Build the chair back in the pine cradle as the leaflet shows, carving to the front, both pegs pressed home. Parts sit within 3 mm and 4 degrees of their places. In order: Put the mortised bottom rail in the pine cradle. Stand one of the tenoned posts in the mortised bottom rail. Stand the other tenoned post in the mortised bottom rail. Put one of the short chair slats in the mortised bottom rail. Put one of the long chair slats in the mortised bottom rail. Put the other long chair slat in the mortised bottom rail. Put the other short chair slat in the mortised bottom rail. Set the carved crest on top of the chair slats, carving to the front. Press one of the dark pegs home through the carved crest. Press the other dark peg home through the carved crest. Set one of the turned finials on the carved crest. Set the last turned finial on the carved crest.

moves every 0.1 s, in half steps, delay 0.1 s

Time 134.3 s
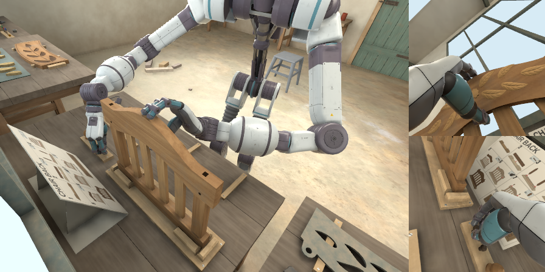C540 R397680430500600500506500400005t521545653i534573655m509567654e426612563 L468598372434500425500600500094t522503654i534388655m509388655e621628406

R500460500
R500458500
R500466500
R500480500
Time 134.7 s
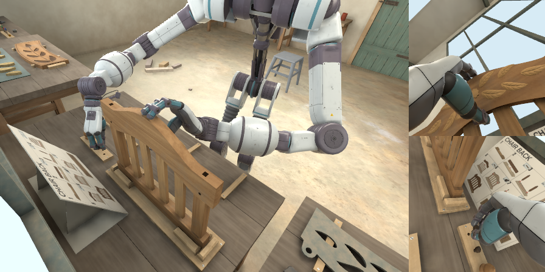C540 R396673430500600500506500400005t521545653i534573655m509568654e424609564 L468598372434500425500600500094t522503654i534388655m509388655e621628406

R500490500
hold
hold
hold
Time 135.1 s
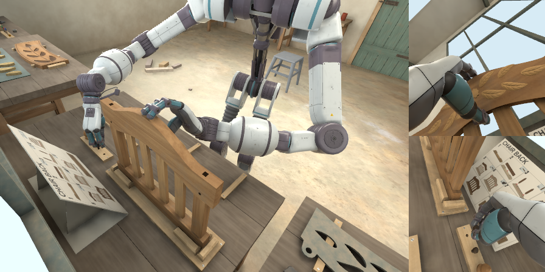C540 R396670430500600500506500400005t521545653i534573655m509568654e424607565 L468598372434500425500600500094t522503654i534388655m509388655e621628406

R502484499
R506466495496500502500
R517454489486500509500
R532458489477498518500
R541466493473498522500
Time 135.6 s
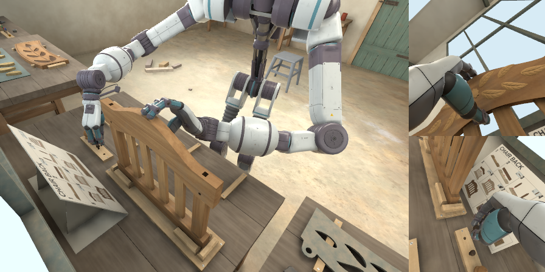C540 R397665429498600496506497400005t521545653i534573655m509567654e423606566 L468598372434500425500600500094t522503654i534388655m509388655e621628406

R543468497468498522500t500506498i499495498m500499499
R544470499467498523500t500507498
R544470499467498523500i499494498m500498499
R544470499467498523500
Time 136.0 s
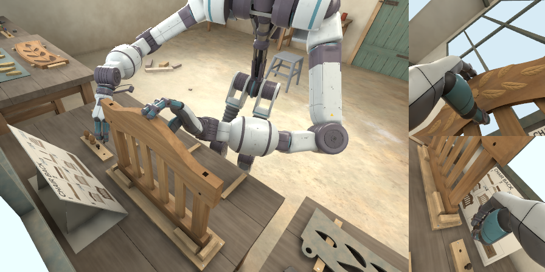C540 R405658427483596476509477403005t521545653i534573654m509568654e428607577 L468598372434500425500600499094t522503654i534388655m508388655e621628406

R546470498467498523500
R546468498467498523500
R548466499467498523500
R548464499467500525500
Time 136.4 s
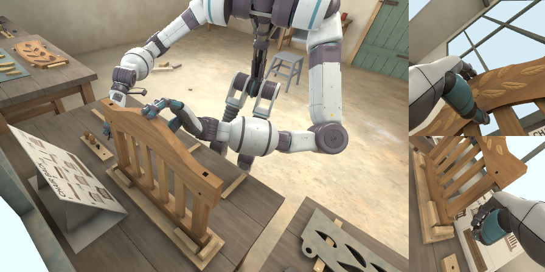C540 R413651426470584455515458410005t521545653i534573654m509567654e439615586 L468598372434500425500600500094t522503654i534388655m508388655e621628406

R549464501467500525500 Lt501459499
R549462501467500525500
R547460502467500525500
R547460497467500525500
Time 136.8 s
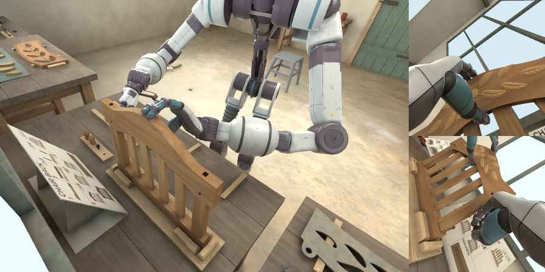C540 R422642425458566438523442422005t521545653i534573654m509567654e456626592 L468598372434500425500600500094t522503654i534388655m508388655e621628406

R548460494468500526500
R549458492468500526500
R549458492469500528500
R553460494471500527500
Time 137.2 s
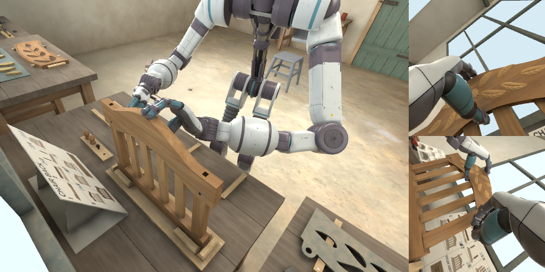C540 R431633424448544426534432435005t521545653i534573654m509567654e471635593 L468598372434500425500600500094t522503654i534388655m508388655e621628406

R556462495472500529500
R554466496473500526500
R541468493476500525500
R510474480484500517500
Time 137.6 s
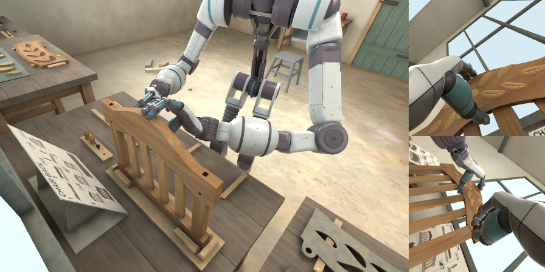C540 R442624422442518421548428449005t521545653i534573654m509567654e483641591 L468598373434500425500600500094t522503654i534388655m508388655e621628406

R483482466490498511500
R472492465t501506498m500499499
R480498476t501504499i499496499m501500500
R490500489500500500500
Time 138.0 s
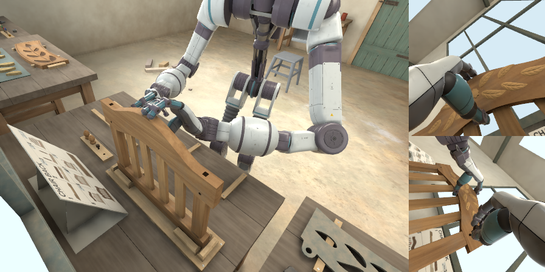C540 R441619417441506419554429455005t521545653i534573654m509568654e482643585 L468598372434500425500600500094t522503654i534388655m508388655e620628406

hold
Rm500499500
hold
hold
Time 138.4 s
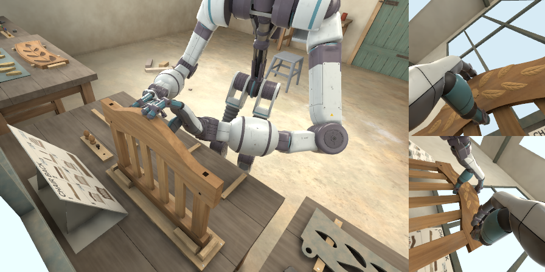C540 R440619416441506419554429455006t521545653i534573655m510568654e480643583 L468598373434500425500600500094t522503654i534388655m508388655e621628406

R497498493500504500500
R491496486498506501500
R490496485
R492498488
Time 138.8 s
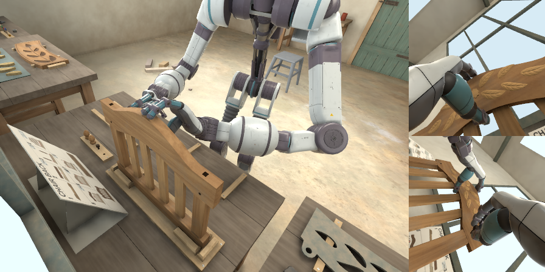C540 R439619414440506420553429455005t521545653i534573655m509568655e482645581 L468598373434500425500600500094t521503654i534388655m508388655e621628406

R494502492
R492500493
R492500493
R490498489
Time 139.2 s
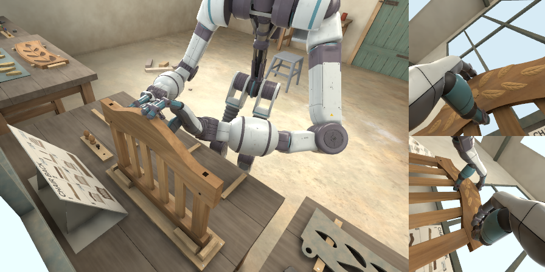C540 R437619412439505421553429455005t521545653i534573655m509568655e481646579 L468598372434500425500600500094t521503654i534388655m508388655e620628406

R490500489
R491500491500502500500
R495502494
hold
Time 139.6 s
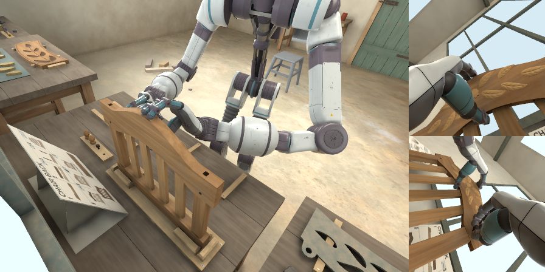C540 R435618410439505421553429454005t521545653i534573655m509568654e480646577 L468598372434500425500600500094t522503654i534388655m508388655e620628406

Rt501506498i499495498
Rt501507498
hold
Rt501503499i499497499
R500500500t500499500i500500501
Ri500501500m500501500
Rt500499500
Rt500499500i500501499m500502500
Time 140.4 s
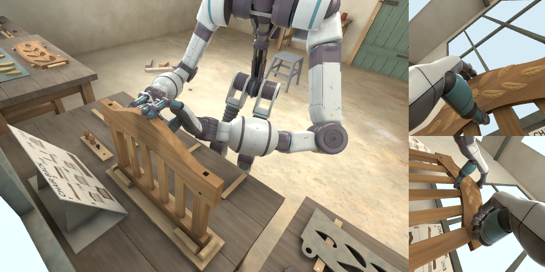C540 R435618410439505421553429454007t521543653i534574655m509568654e481646576 L468598372434500425500600500094t522503654i534388655m508388655e620628406

Rt500499500i500501500m500502500
Rt500495500i500505500m500506500
Ri499507500m500512500
Ri500505500m500510500
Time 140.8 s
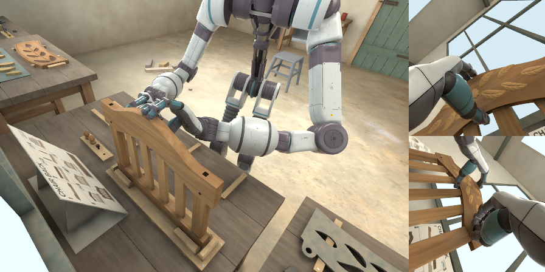C540 R435619410439505421553429454011t521542653i534576655m509570654e481646576 L468598372434500425500600500094t521503654i534388655m508388655e620628406

Ri500501500m500505500
Ri500498500m500499500
hold
R507500505m500499500
R514500515i500499500
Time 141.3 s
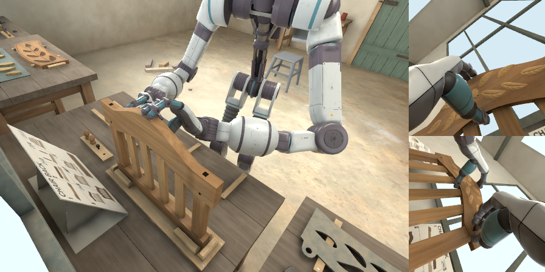C540 R435619410439505421553429454020t521538653i534579654m509578654e481646576 L468598372434500425500600500094t521503654i534388655m508388655e620628406

R520500519499502503500
R521500516495508504500
R520498510494510505500
R514500506495508504500
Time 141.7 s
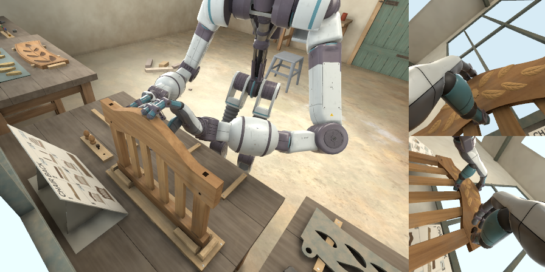C540 R438618413437503422553429454020t521538653i534578654m509578654e486647578 L468598373434500425500600500094t521503654i533388655m508388655e621628406

R509500505
R502500504498502501500
R501500502
hold
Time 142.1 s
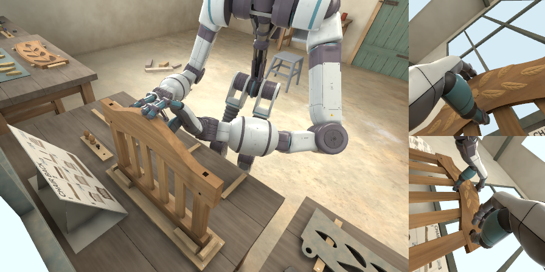C540 R440618414434500425553429453020t521538653i534578654m509578654e492649578 L468598372434500425500600500094t521503654i533388655m508388655e620628406

Rt500503500i500497500m500497500
Rt500504500i500496500m500495500
Rt500504500i500496500
Rt500504500i500495500m500495500
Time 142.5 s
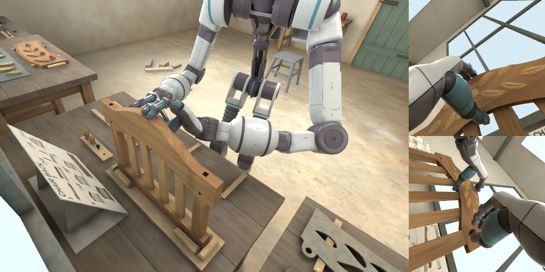C540 R440618414434500425553429454016t521540653i534576654m509576654e493649578 L468598372434500425500600500094t521503654i533388655m508388655e620628406

Rt500504500i500495500m500495500
Rt500504500i500495500m500495500
Rt500504500i500495500m500495500 Lt500459499
Rt500504500i500495500m500495500
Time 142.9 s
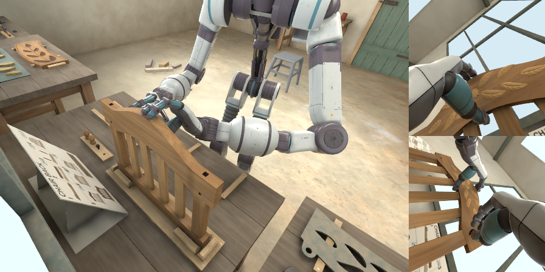C540 R440618414434500425553429454005t521545653i534570655m509570654e493649578 L468598372434500425500600500094t521503654i533388655m508388655e620628406

Rt500504500i500495500
Rt500504500
R498500496t500503499i499498499m500498499
R495500494t502514495i498493497m499492497
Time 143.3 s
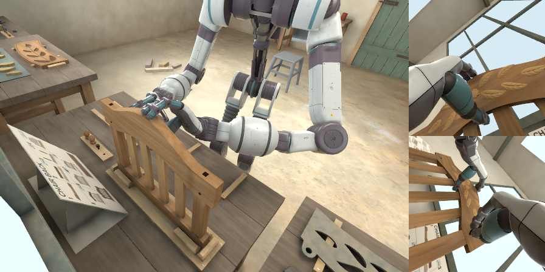C540 R440618414434500425553429454000t521549653i534565655m509565654e493649578 L468598372434500425500600500094t521503654i533388655m508388655e620628406

R490500489t503527488i497486494m498486493
R487500486t504531486i496484494m498485492
R486500485i496486494
R485500483t504530485i496486493m498486492
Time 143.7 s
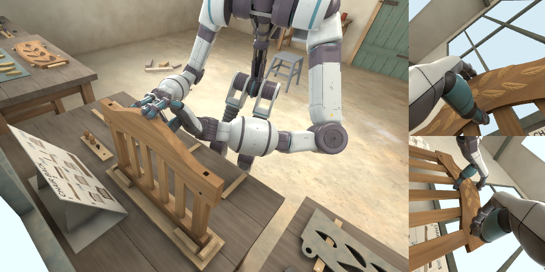C540 R439618413434500425553429454000t522553652i534562654m509562653e491650576 L468598372434500425500600500094t521503654i533388655m508388655e620628406

R484500481t505534482i496482491m496484491
R484500481t505534483i496483492m497485491
R484500481i495484492
R485500483i496483492m498485491
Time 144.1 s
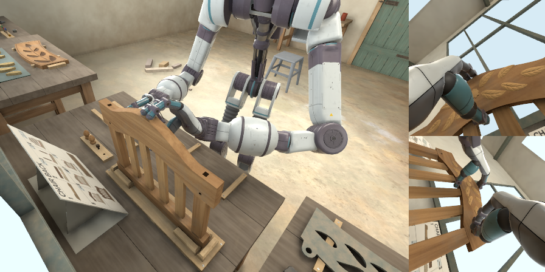C540 R436618410434500425553429454000t521555651i533562654m508561653e489650573 L468598372434500425500600500094t521502654i533388655m508388655e620628406

R489500487m498486491
Rt504531485i494485493m498486492
Rt503527487i493490495m498488493
Rt505531484i493487494m499485491
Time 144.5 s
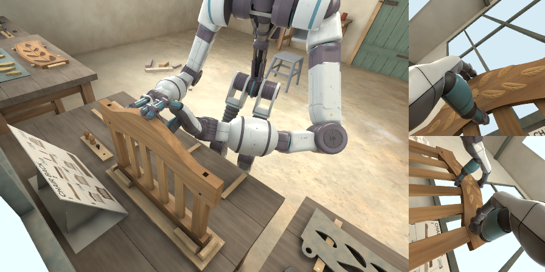C540 R435619409434500425553429453000t522557651i536559653m507561653e488650572 L468598372434500425500600500094t521502654i533388655m508388655e620628406

Rt506530484i495484492
Ri495485492
R492496488t505528486i495485493m499486492
R491498486t504527486m498487492
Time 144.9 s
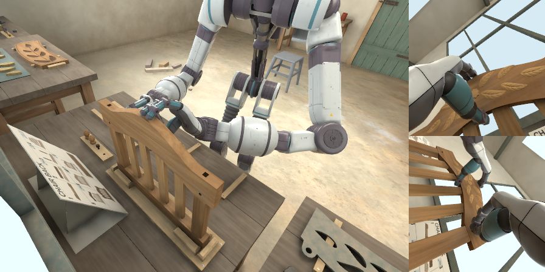C540 R435619409434500425553429453000t521557651i534562654m509561653e488650572 L468598372434500425500600500094t521502654i533388655m508388655e620628406

Rt505530485i496482492m499486492
Ri497482491m499486492
hold
Ri499479490
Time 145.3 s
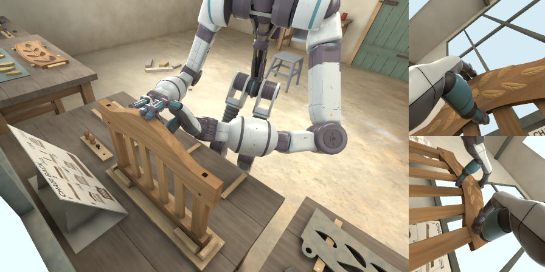C540 R435619408434501425553429453000t520557650i529566655m507560652e488650572 L467598371434500425500600500094t521502654i533388655m508388655e620628406

Rt506530484i500477490m499486492
R494496492 L507502510t501480501i499510500m500510499
R501498497t504526487i495483493m498487493 Lt501500500i501500500m500501500
R508498507t503522489i496485493m499489494 Lt500501500i500499500m500499500
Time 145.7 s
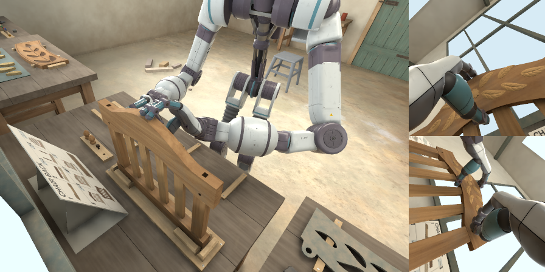C540 R435619409434500425553429453000t522558651i533564655m509560653e488650572 L468598371434500425500600500095t521502654i533388655m508387655e620628406

R516498515t502518492i498486494m498491495 L503504507
R522502527501500497500t501514494i499488495m497494496 Lt500499500i500499500m500499500
R524504544504500494500t499499499i500501499m499504499 Lt500500501i500499500m500499500
R502514546511500486500t499480502i499515500m501518501 L508498507t500504500i500495500m500495500
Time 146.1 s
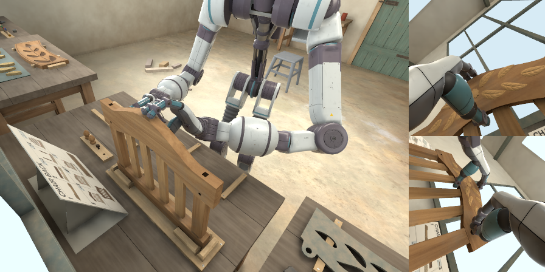C540 R438619412434500425552429453000t522558651i535564655m508561653e491650575 L468599373434500425500600500099t521505653i534385655m508385655e620628407

R466526530518500478500t499474503i501519500m501524503 L519494522t500508499i500488500m500487500
R440534518522500472500t498475503i500516500m501520502 L540488536502498499500t500496500i500499500m501499500
R434538521524500466500i500509500m500510501 L565480542504496498500t500490500i500498499m501499499e559502512
R443536530524502466500 L578478518511492495500t500487500i500498499m501498499e569496509
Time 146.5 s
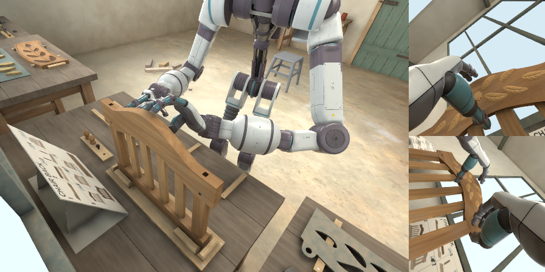C540 R433624419435517426543428446026t521535653i535582655m509582655e488646583 L472598376434500425500600500113t521510653i534376655m508376655e624629408

R452532539524502466500 L577486471520484490500t500490500e561492506
R457532541524504466500 L564492431527480487500t500491500m500496500e541490502
R456536537524506466500e479482521 L551498422531478485500t500490500e525490497
R455538531524508466500 L539498430532478484500t500489500e508492494
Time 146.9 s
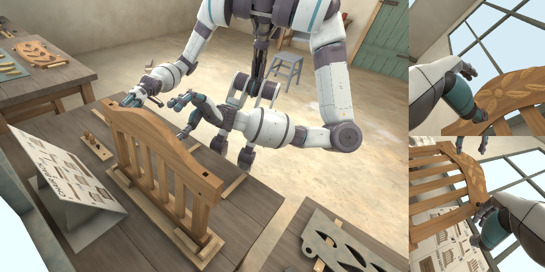C540 R423632426442544431525430434033t521531653i534585655m509585655e479640589 L487595373442514420505599513100t521495653i534374654m509375654e636628409

R456536524524510466500 L535498439532478484500t500490500e496494491
R454532520522512467500 L531496445532478484500t500496500i499506501m500504500e487492486
R451534513523514469500 L530496448534480483500t501483498i499515502m500514500e481490483
R448532507523514469500 L529496450535480485500t500501500i500504500m500503500e479486479
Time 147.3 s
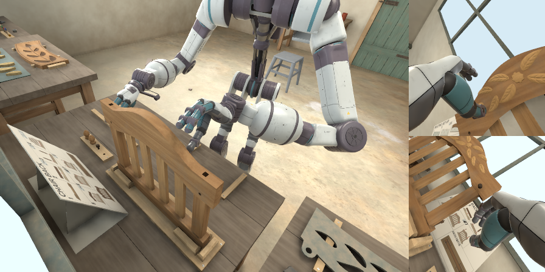C540 R414641432451566443505437422034t521531653i534585655m509585655e476639589 L496596359456537418512593536088t521483653i534375654m509375654e637626407

R447534501523516469500 L530496452537482484500t500499500i500502499m500502500
R449532500521518470500 L534494455538484486500i500501499m500501500
R453534498521520470500 L537492458538486486500i500507500m500507500
R455530499519522471500 L543490461539488488500i500510500m500510500
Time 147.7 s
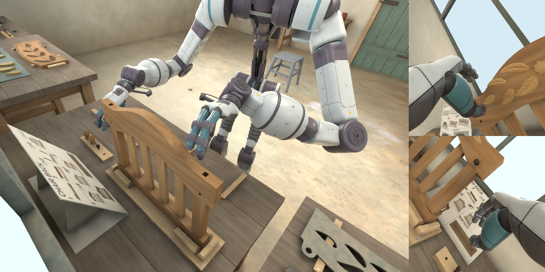C540 R404649433462583459484451414034t521531653i534585655m509585655e471641581 L503597350470561427515579559078t521480653i533383655m509382654e634623403

R457528499519522471500 L548484466539492490500i500511500m500511500e499468470
R460526499520524473500 L552482470541496493500i500511500m500511500e510464471
R464522500521524474500 L554478474542498495500i500511500m500511500
R470518501519526475500 L554478478543502497500t500495500i500503500m500503500
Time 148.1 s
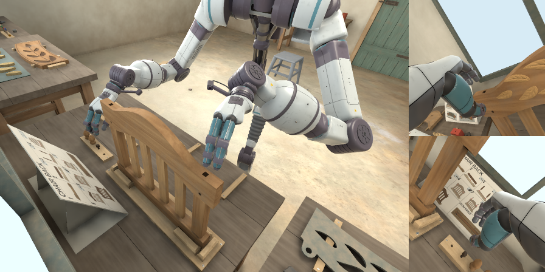C540 R396655434476594476463468413034t521531653i534585655m509585655e467643569 L512595343478580445516559579065t521480653i533396655m509395655e634617398

R470510503519528475500 L557476484541504498500t501478496i499509499m500509498
R472508507519528475500 L559476489540508501500t500501500i500502500m500502500
R471512509518526478500 L558478496540510505500t500501500i500503500m500503500
R474528510515522481500 L557480499539512508500t499513502m500500501
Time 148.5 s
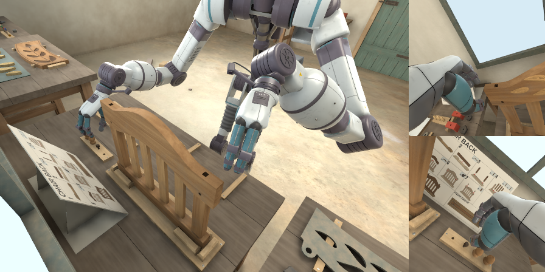C540 R391659435491599491443488419034t521531653i534585655m509585655e463644556 L523592341478593470519534592043t522467652i533405654m509404654e638612395

R482546509510516489500 L555482502537516511500
R490552507505508493500 L554482501534518515500
R495542504 L550486498531520518500e554492516
R498522501 L542490491530522521500
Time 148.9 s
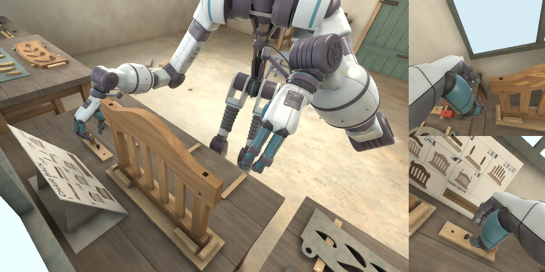C540 R388667437501600500434500425034t521531653i534585655m509585655e462644551 L534589342469595497527512595056t521480654i533404655m509404654e647609396

R500510500501500502500 L533496482527524525500
L519502466526524525500
L503508452522524527500
L483510437520524528500
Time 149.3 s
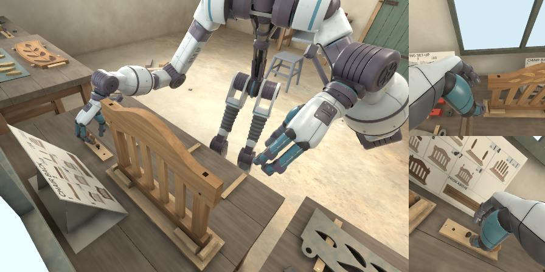C540 R387670437500600500434500425034t521531653i534585655m509585655e463645551 L541588340457588521542499591056t521480654i533404655m509404654e654610399

R500502500 L464510422520524528500
L446506415518522529500
L429508421516520528500
L425516450511516523500
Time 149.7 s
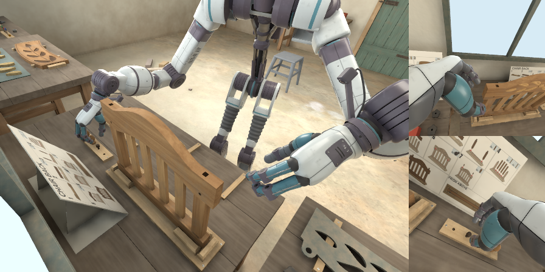C540 R387670437500600500434500425034t521531653i534585655m509585655e463645551 L534589327447574541558496582056t521480654i533404655m509404654e643611396

L434526488507510514500
L452530516503504507500
L471524523
L485514514
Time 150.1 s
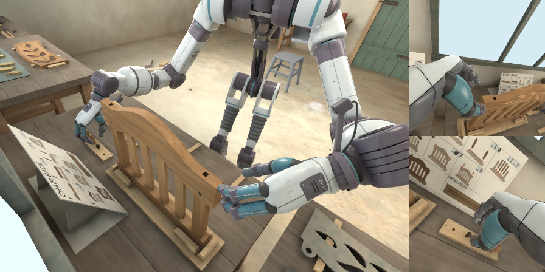C540 R387670437500600500434500425034t521531653i534585655m509585655e463645551 L521593322443565551565498576056t521480654i533404655m509404654e630613393

L494506505498500501500
L498504501
hold
hold
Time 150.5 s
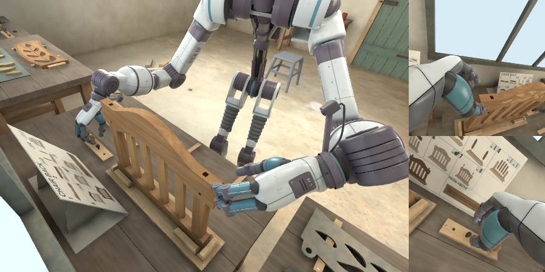C540 R387670437500600500434500425034t521531653i534585655m509585655e463645551 L519595324443565550565499576056t521480654i533404655m509404654e629615395

hold
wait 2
L499502498
hold
hold
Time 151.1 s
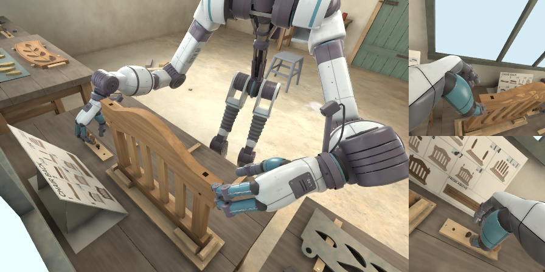C540 R387670437500600500434500425034t521531653i534585655m509585655e463645551 L519595324443565550565499576056t521480654i533404655m509404654e629615395

hold
R500514500
R501528502
R504538503
R501536502
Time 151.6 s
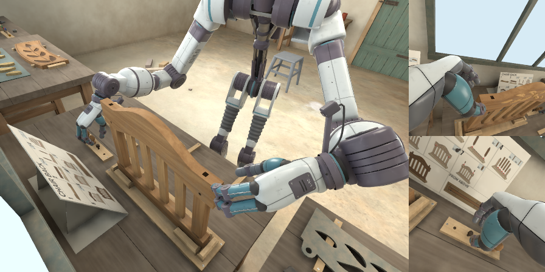C540 R388673437500600500434500425034t521531653i534585655m509585655e464645552 L519595324443565550565499576056t521480654i533404655m509404654e629615395

R501536502
R500534500
R500528500
R500522500
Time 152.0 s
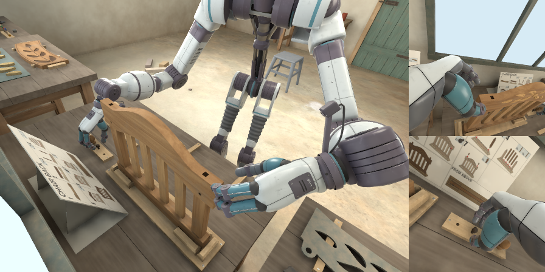C540 R388680438500600500434500425034t521531653i534585655m509585655e466646552 L519595324443565550565499576056t521480654i533404655m509404654e629615395

hold
hold
hold
Rt500504500i500496500m500496500
Rt500505500i500495500m500494500
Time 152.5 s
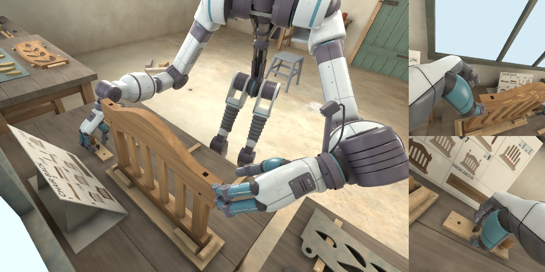C540 R388682438500600500434500425034t521531653i534585655m509585655e467646552 L519595324443565550565499576056t521480654i533404655m509404654e629615395

Rt500505500i500495500
Rt500504500i500495500m500494500
Rt500503500i500495500m500494500
Rt500503500i500495500m500494500
